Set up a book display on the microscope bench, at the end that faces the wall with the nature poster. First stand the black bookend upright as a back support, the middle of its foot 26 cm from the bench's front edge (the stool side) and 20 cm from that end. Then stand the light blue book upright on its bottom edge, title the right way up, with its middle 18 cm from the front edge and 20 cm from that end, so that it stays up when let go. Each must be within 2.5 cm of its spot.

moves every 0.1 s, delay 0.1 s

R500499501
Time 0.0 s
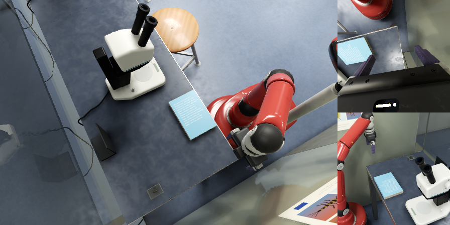C571 R563695280500600500549500413110e603682343

R497500502499501500500
R491501503498504501500
R480501505496508501500
R469502506493511502500
R462503507492514502500
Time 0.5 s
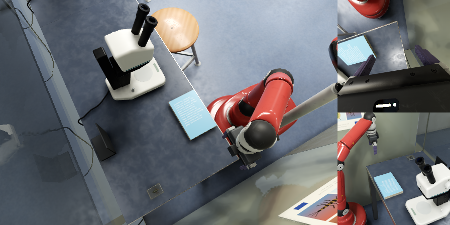C571 R555696281498600494540496408110e602682344

R459503508491516503500
R457503508491516503500
R458503508491516503500
R458503508491516503500
R457503508491516503500
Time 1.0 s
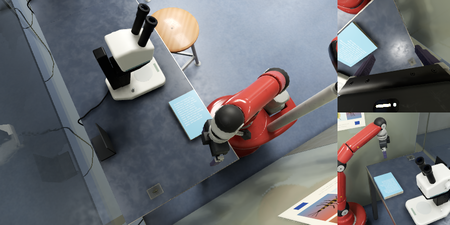C571 R532698284490597480512481402110e598682344

R457503509491516503500
R457503509491516503500
R457502509491516503500
R457502508491516503500
R457503508491516503500
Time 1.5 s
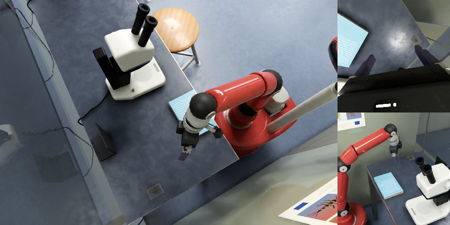C571 R509700288478593469484466407110e592683342

R457503509491516503500
R457503510491516503500
R457502510491516503500
R457502510491516503500
R456502510491516503500
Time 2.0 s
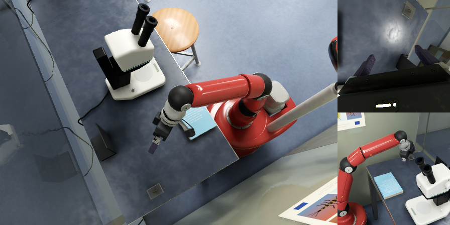C571 R486702293464586464461450423110e583686340

R456503509491516503500
R457502510491516504500
R457502510491516504500
R457502510491516503500
R458503510492516503500
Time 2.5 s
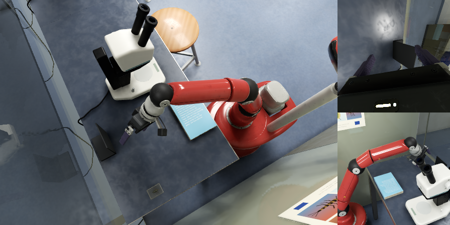C571 R462704297449578463444437446110e571691337

R460502510492515503500
R467501508493512503500
R477501506495508502500
R488499504497505501500
hold
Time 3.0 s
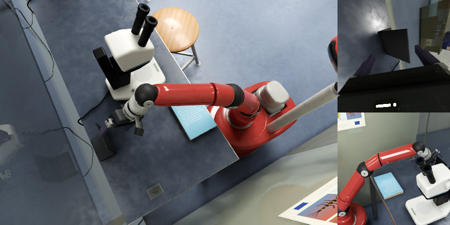C571 R447705301440572466437431465110e561697335

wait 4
R501499501
hold
hold
R497503499
R493508497
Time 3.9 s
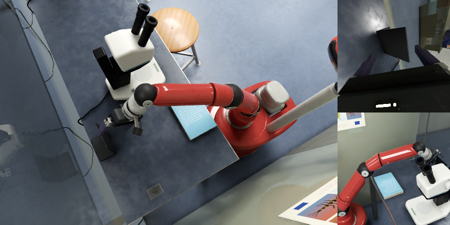C571 R446705300439572466437431465110e561697335

R488514495
R485517494
R486515494
R491512496500499500460
R501508501501499499460
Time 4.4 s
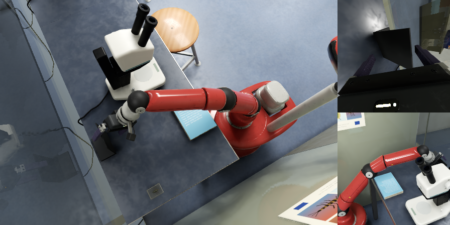C571 R440713297440572466437431465109e555702333

R509507506502500497460
R517509510503500495460
R520516512504500492460
R518514511504500493460
R513511508504500494460
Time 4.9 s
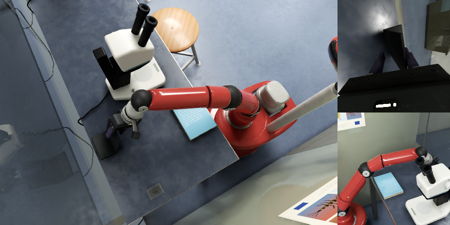C571 R447719302446579470431438461037e561697334

R508504505502500497463
R504500502
R503496501
R505493501
R507488501
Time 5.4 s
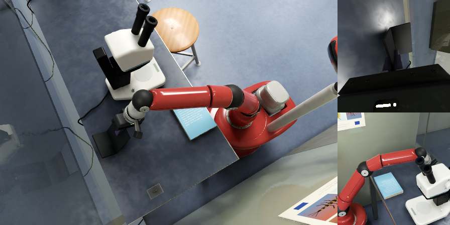C571 R449720303449581471429442460004e562697335

R508484500
R507483500
R505485501
R503489501
hold
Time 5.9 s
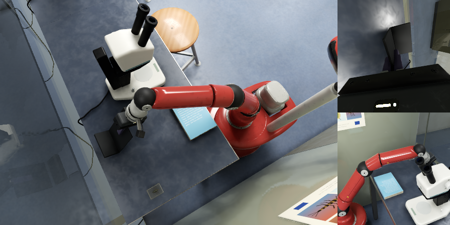C571 R452715303450582472429443460004e563696335

hold
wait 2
R500496501498500503500
R500495501
hold
hold
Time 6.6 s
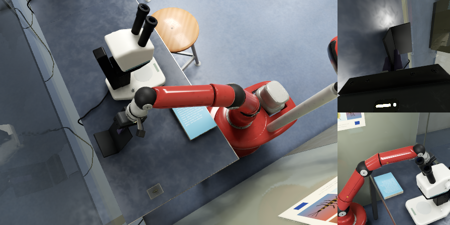C571 R452714303449581471429441460004e563696335

hold
R508495500500500500500
R518495498501500497500
R533493496503500494500
R545492495506500490500
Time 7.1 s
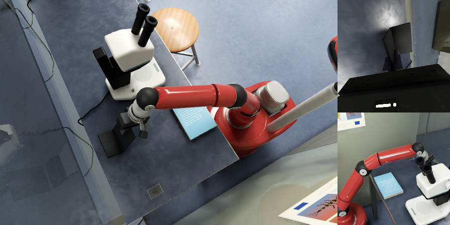C571 R459714302455585475425448458004e566694334

R553491493507500488500
R554492493507500487500
R555492494506500487500
R555491494507500487500
R554492494507500487500
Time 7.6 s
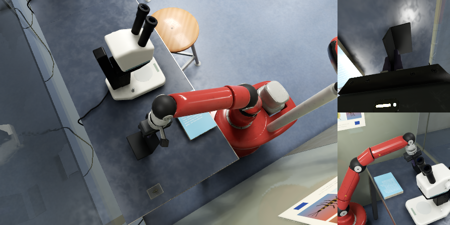C571 R488711298479597489415476453004e575691332

R549494493506499487500
R536500495505499489500
R522505497504500492500
R509509499503501495500
R502509500501500497500
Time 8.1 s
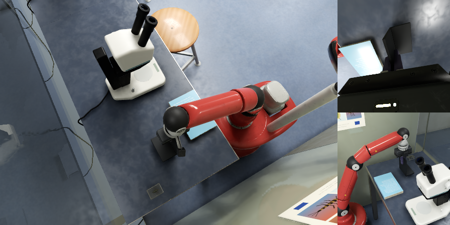C571 R504713296498600499413497451004e579690330

R499506500500500499500
R500502501500500500500
hold
R501497501500500500500
hold
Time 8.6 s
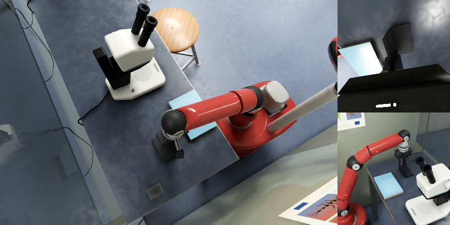C571 R504716295499600500413499451004e578690330

hold
R500500502500500499540
R500500502500500499540
R500500501500500500540
R500501500500500500531
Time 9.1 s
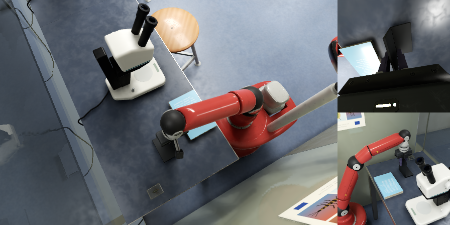C571 R504716296500600500413500451034e578690330

hold
hold
R500499503
R497499509500498501500
R492499517500496501500
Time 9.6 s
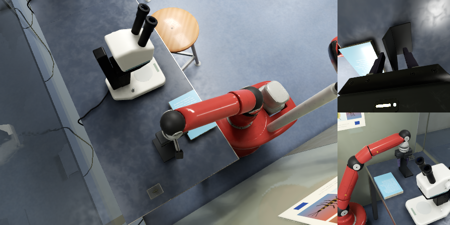C571 R504716297500600500413500450050e578690330

R485498529500492501500
R480498539500489501500
R482499543500487502500
R488501540501485502500
R496502533501483502500
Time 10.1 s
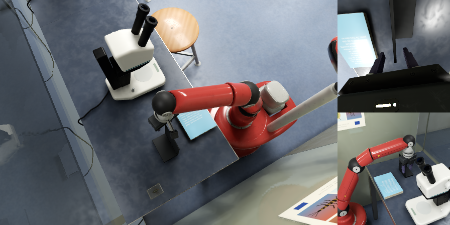C571 R495716315497600500425498433050e575690336

R503503527501482502500
R507504523501481503500
R509504522501481503500
R509505522500481502500
R509505522500481502500
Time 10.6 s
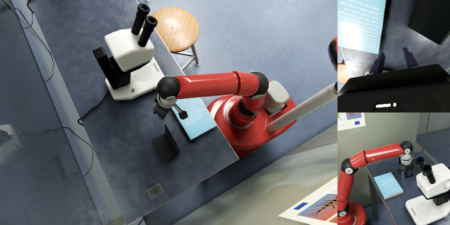C571 R498719328493600500453497412050e584685344

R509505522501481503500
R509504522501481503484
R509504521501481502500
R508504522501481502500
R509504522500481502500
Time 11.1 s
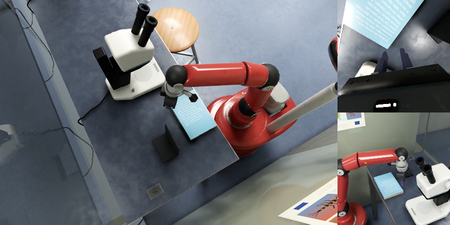C571 R502722339489599498487497401034e593682350

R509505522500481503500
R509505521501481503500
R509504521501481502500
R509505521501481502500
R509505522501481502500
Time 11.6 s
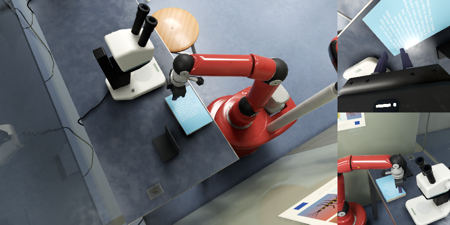C571 R507725350486599495523498403034e601681355

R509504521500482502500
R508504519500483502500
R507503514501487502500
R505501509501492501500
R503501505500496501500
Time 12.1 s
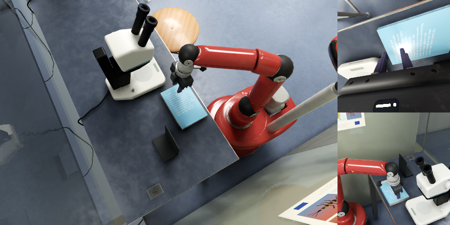C571 R511727359485599492548500412034e605681357

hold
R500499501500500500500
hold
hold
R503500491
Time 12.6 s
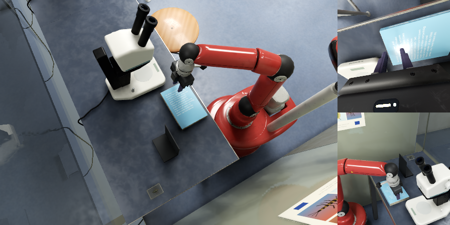C571 R511727359485598491549500413034e605681358

R506500480500500500536
R510500468
R512500461500499500500
R511502464
R508506473
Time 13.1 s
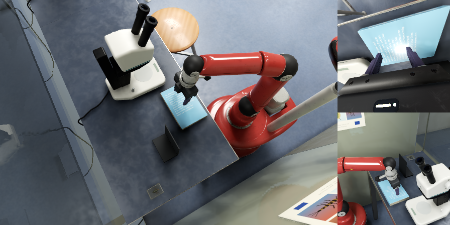C571 R515727343485598492550500413070e610681358

R504509486
R501511496
R500510500
R501507500
R503504496
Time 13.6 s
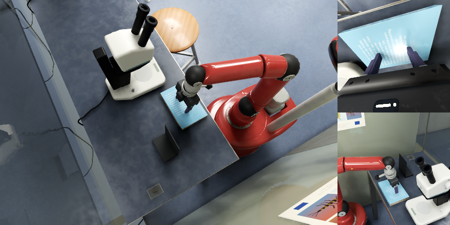C571 R516732339484598491550500413071e611681359

R507504491
R511504483
R513504478
R514504476
R514504476500501499500
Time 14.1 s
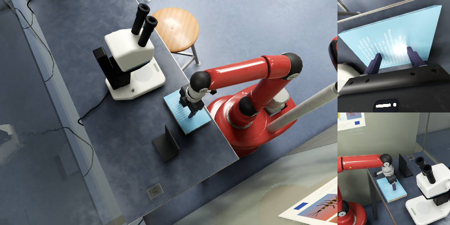C571 R521732331484598492549500413070e614681360

R514504476
R514504476
R512504481
R509503486
R504497492
